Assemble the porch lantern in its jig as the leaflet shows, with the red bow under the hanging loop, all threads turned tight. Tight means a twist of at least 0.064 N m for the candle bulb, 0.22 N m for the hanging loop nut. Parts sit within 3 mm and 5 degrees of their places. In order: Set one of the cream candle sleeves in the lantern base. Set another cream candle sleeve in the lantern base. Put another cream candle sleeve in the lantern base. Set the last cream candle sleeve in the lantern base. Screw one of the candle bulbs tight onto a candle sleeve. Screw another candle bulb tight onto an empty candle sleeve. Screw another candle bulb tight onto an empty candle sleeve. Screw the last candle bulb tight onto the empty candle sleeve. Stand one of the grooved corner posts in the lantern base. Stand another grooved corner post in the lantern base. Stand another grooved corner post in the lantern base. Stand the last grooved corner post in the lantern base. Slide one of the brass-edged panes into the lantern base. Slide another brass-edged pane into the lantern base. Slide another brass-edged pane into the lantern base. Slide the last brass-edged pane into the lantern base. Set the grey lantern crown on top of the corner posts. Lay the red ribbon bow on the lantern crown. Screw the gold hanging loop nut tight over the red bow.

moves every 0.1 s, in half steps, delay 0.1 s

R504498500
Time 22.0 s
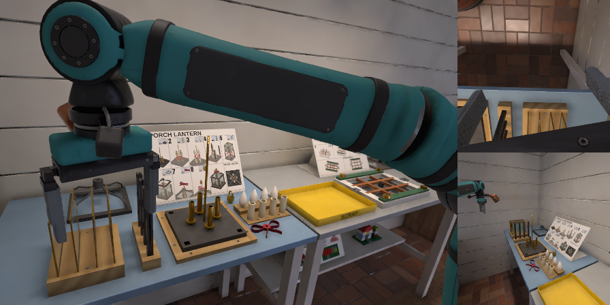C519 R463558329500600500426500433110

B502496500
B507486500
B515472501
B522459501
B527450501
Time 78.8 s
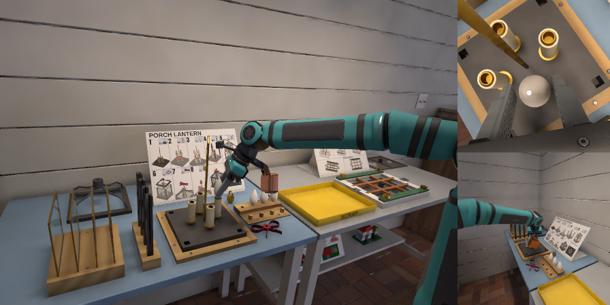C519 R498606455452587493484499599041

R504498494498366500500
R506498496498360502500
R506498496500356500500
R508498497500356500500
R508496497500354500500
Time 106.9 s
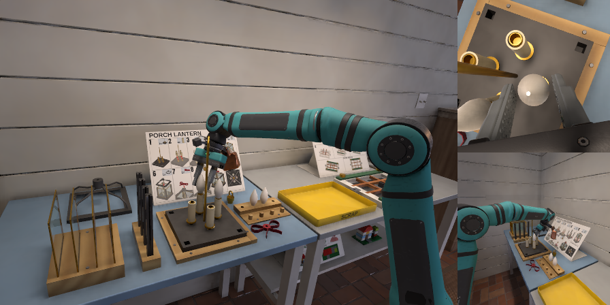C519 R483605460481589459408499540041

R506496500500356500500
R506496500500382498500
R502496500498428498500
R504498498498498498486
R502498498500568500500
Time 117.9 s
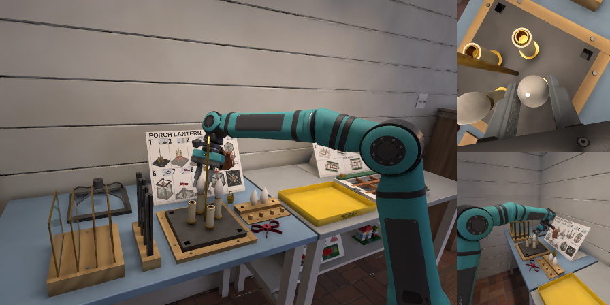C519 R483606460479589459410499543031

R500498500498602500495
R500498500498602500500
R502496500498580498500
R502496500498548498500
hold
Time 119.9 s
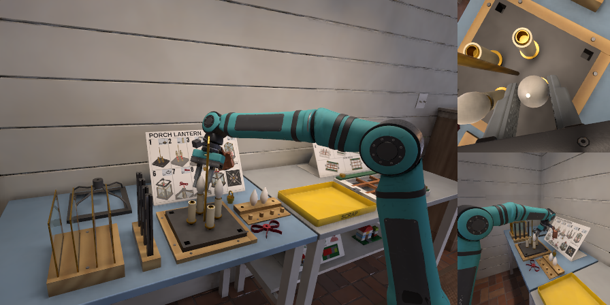C519 R483606459480589459410499543032

R500496502500602500500
R502496502500602500500
R502496502500582500500
R504496502500548498500
hold
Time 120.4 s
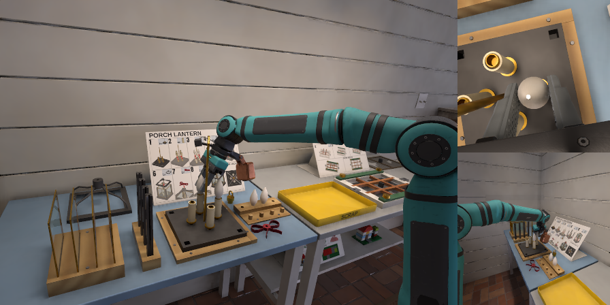C519 R482606460457589481458499591031

hold
hold
R504496500498502500511
hold
hold
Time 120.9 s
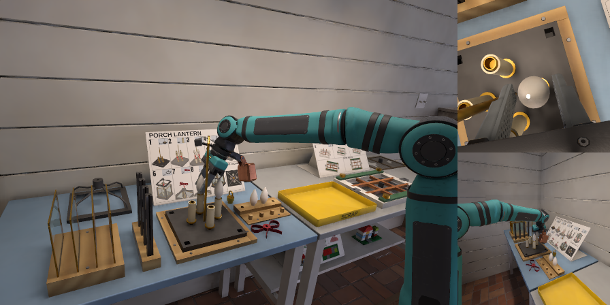C519 R483606460457589483461499592042

R502498500500502500500
R504492502
R514472505
R529446510500498500500
R543422517500490500500
R554412524500476500503
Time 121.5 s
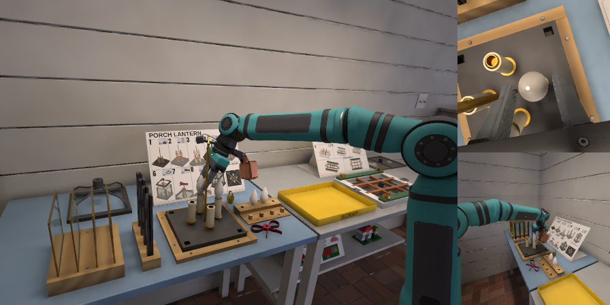C519 R484603461457589483462500593042

R558422532500456500500
R559442536500438500500
R555474534500426500500
R548500529500422500500
R546520525500422500500
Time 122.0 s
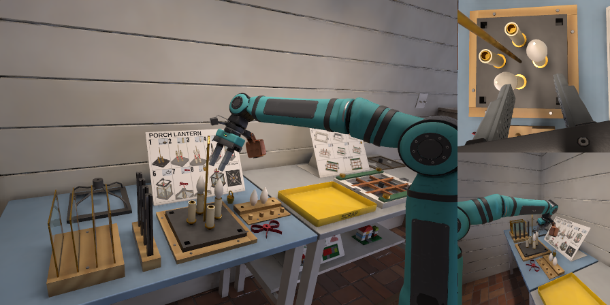C519 R496588467465589470434499575045

R544528521500422500500
R544532521500422500500
R544532523500422498500
R544532523500424498500
R542532525500424498500
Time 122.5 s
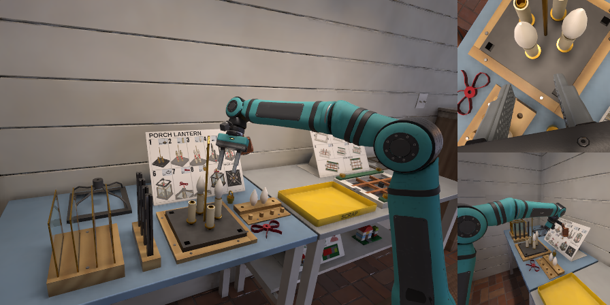C519 R506594473488589456403499525045

R544532525500424500500
R542532527500422500500
R542532527500422500500
R542532529502424500500
R542532529502424500500
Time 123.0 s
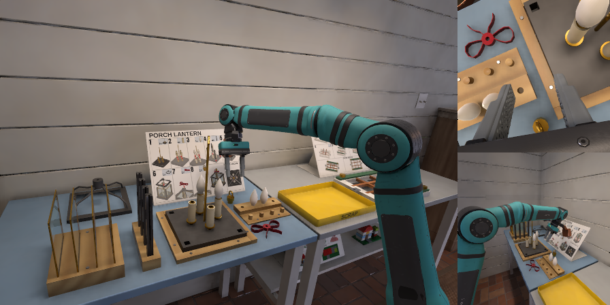C519 R515602479514589457406499467045

R542530531502424500500
R542532533500422498500
R540534533500424498500
R540534531502426500500
R538536527502434500500
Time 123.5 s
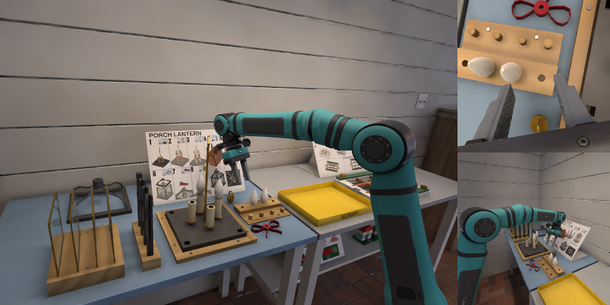C519 R524609486536589472440499420045

R533538516502454500500
R527538508500474500500
R516526501
hold
hold
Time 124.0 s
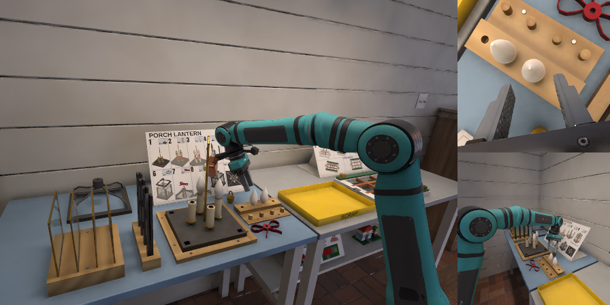C519 R530618489543589485469499405045

R502498498502500500500
hold
hold
R510512495
R516528493
